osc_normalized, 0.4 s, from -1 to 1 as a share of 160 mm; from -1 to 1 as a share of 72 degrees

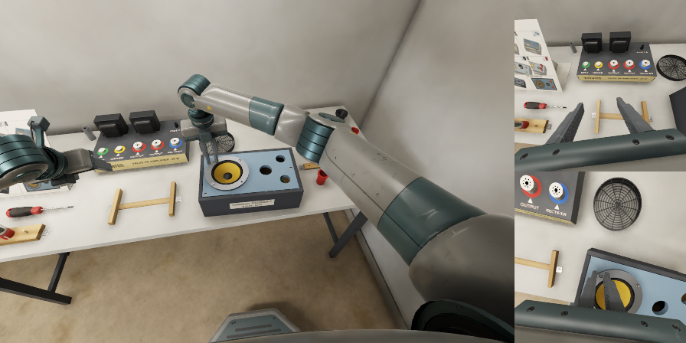R 661 91 137, 0 0 -100, 12 -99 0, 16. L 585 425 211, 56 14 -82, 24 -97 0, 78. Base. Camera 131 -5 724, 61 -7 -79, -11 -99 0

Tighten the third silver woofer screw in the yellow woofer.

[0.001, 0.001, 0.003, 0.001, -0.001, 0.671, 0.75, 0.000, 0.000, 0.000, 0.000, 0.000, 0.000, -0.22, 0.000, 0.000, 0.000]
